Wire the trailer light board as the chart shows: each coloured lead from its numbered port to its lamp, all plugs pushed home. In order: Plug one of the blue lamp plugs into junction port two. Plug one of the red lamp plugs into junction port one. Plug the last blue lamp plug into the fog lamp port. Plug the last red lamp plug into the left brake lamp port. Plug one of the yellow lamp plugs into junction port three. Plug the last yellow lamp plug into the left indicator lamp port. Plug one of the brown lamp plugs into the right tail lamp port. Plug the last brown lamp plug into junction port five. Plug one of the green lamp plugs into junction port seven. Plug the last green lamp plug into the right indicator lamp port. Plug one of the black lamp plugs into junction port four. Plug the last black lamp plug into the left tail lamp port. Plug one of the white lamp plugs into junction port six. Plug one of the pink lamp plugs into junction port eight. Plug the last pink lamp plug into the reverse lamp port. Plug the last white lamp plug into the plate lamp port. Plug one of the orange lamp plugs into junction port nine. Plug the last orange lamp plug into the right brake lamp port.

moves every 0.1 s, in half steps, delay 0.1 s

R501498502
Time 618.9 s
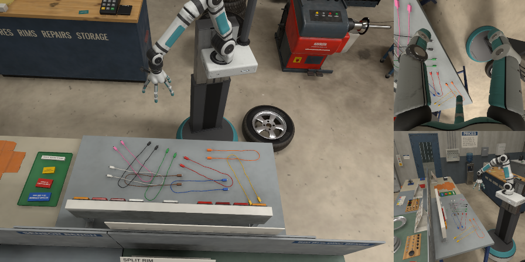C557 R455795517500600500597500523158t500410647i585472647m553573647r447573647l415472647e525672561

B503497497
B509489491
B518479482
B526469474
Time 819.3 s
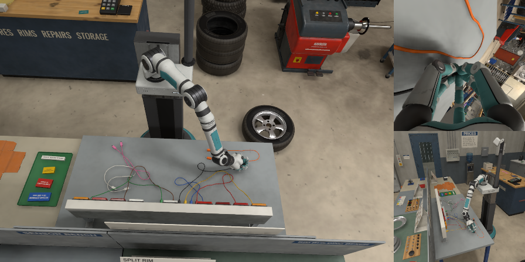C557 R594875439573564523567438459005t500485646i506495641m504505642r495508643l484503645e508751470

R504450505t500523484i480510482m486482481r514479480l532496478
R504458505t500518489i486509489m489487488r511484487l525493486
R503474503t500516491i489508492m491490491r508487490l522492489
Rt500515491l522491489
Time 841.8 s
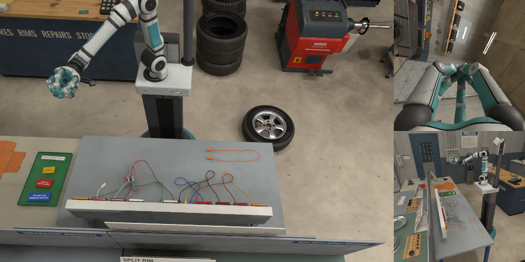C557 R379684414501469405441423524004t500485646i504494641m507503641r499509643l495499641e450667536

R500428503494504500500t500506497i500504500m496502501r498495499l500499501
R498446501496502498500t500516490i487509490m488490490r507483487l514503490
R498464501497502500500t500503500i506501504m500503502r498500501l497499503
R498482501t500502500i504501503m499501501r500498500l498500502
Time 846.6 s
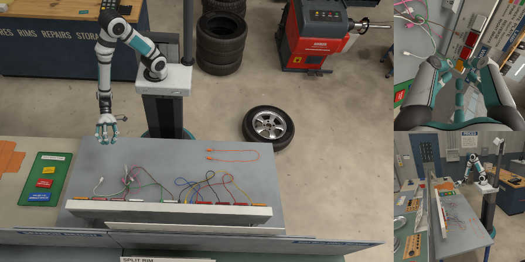C557 R397809429515550414449430450034t500475647i524492647m515521647r485520646l476492647e413682504

R515602514518500503500
R517604514518500503500
R516604513517500504500
R515602514517500504500
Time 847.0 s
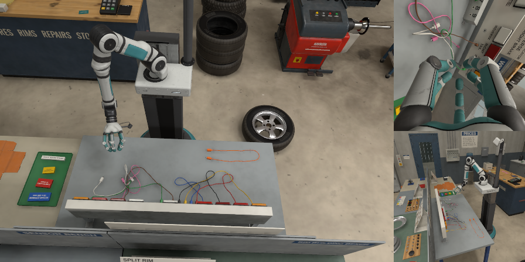C557 R400833432514561422451436441034t500475647i524492647m515521647r485520646l476492647e403695492

R515594514518502503500
R515582511515502503500
R513566510513502502500
R508548509513502502500
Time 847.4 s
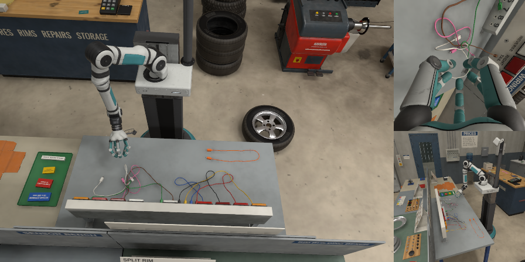C557 R403852434512569429451442435034t500475647i524492647m515521647r485520646l476492647e399707482

R504524505
hold
hold
hold
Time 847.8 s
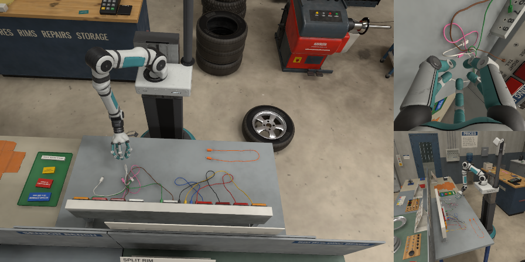C557 R403856434511572431451444433034t500475647i524492647m515521647r485520646l476492647e399709481

hold
hold
R500498503
R497498503
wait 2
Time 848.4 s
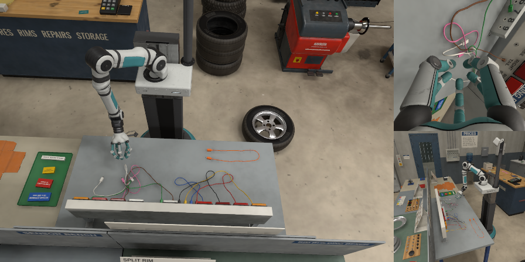C557 R403856434511572431451444433034t500475647i524492647m515521647r485520646l476492647e399709481

hold
R505502493500494500500t500499500i501499500m501501500r499501500l499500500
R507508484500488500500
R508514472500484500500
R511522464500480500500l499500500
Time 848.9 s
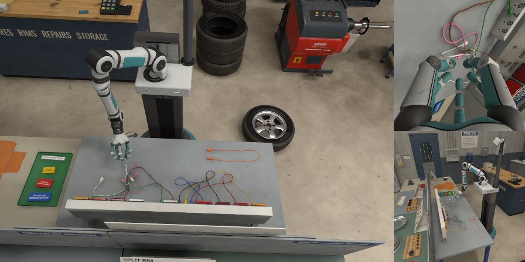C557 R404857432515572432455444430036t500474647i525492647m516521647r485521646l476492647e399711479

R512532458500476500500
R512540458500478500500
R509542468500484500500
R507538481500488500500
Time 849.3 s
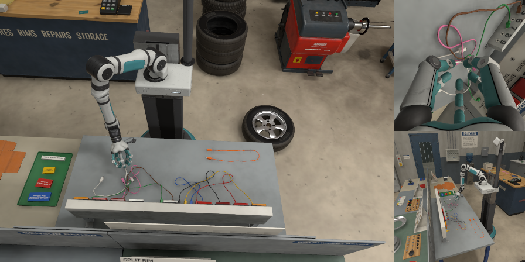C557 R407865422526572436467444424037t500474647i525492647m516522647r484521646l475492647e399721473

R503528492
R502518499t500503500i499501500m499498500r501499500l502501500
R500510503t500506500i495502500m496495500r503496500l505502500
R498504504t500509500i492503500m495493500r505493500l508503500
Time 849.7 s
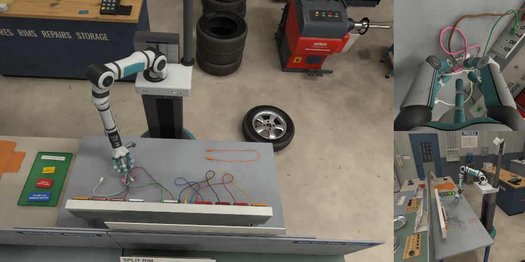C557 R408871420529572437470444423035t500476647i525492647m515521647r485521646l476492647e398725471

R500502506t500510500i490503500m493491500r506491500l510503500
R500502506t500506500i490503500m496495500r506491500
R500502506t500505500i494502500m496495500r503496500l506502500
R500502506t500505498i494502497m496494497r504495497l506502497
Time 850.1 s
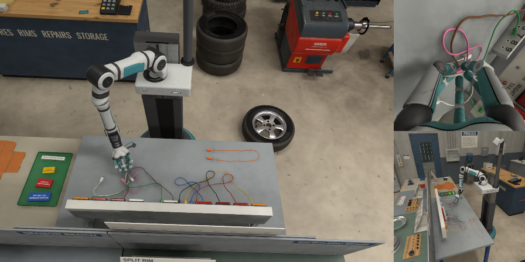C557 R407872421529572437470444423014t500486647i515495647m509513647r491512647l485495647e397726471

R500502506t500514492i484505489m488484488r510486489l517506489
R498502504t500501500i499500500m499499500r501499500l501500500
Rt500498501
R500498503t500497502m501502502
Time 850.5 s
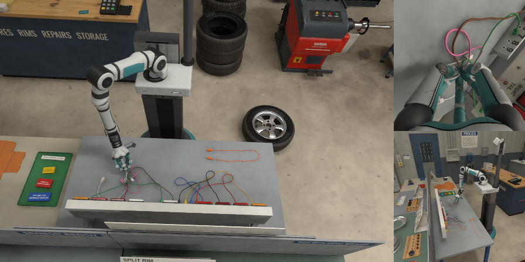C557 R407873422529572437470444423006t500489646i511497645m507509646r493509646l489496646e397727471

R498496507t500499500
R498494513
R493490522
R487486535t500501500
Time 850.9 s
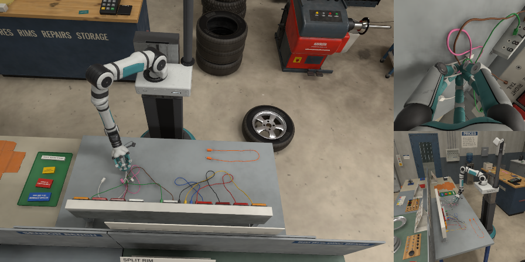C557 R406872424529572437470444423009t500487647i512496647m507510647r492510647l488496647e395726473

R482476547
R479466552
R482456553
R487450546
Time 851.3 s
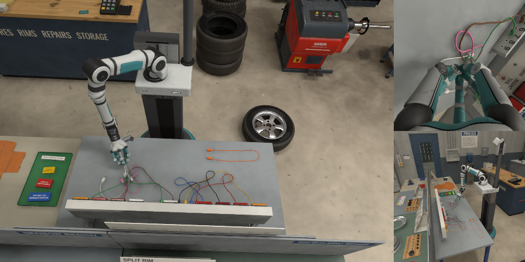C557 R402866434528572437470444423009t500487647i512496647m507510647r492510647l488496647e391719482

R492454533
R497462524
R497472515
R499482508
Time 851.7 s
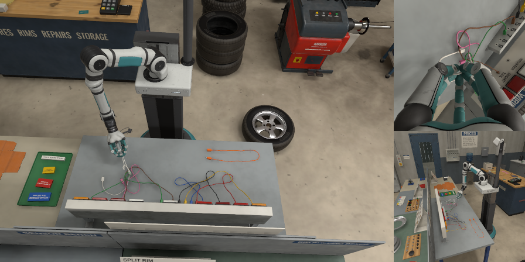C557 R400857440528572437470444423009t500487647i512496647m507510647r492510647l488496647e391711488

R501490504
hold
hold
hold
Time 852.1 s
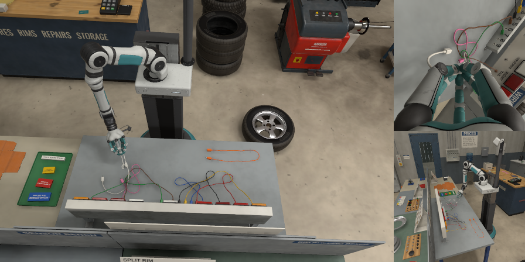C557 R400856441529572437470444423009t500488647i512496647m507510647r492510647l488496647e391709488

hold
R514498507
R528498511
R543498516
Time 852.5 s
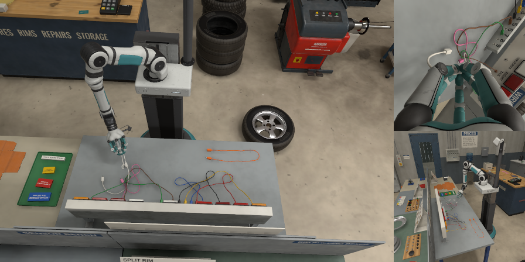C557 R402856442529572437470444423009t500488647i512496647m507510647r492510647l488496647e392709488

R559498523
R575496525
R589498527
R595500524
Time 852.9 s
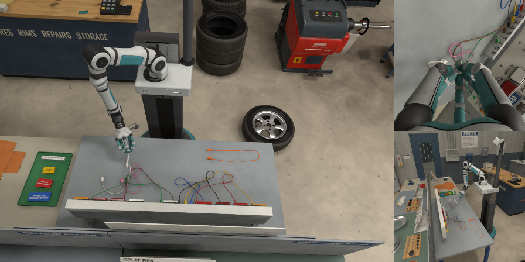C557 R416855446528572437470444423009t500488647i512496647m507510647r492510647l488496647e397709483

R597500517
R597502512
R597504506
R597506499
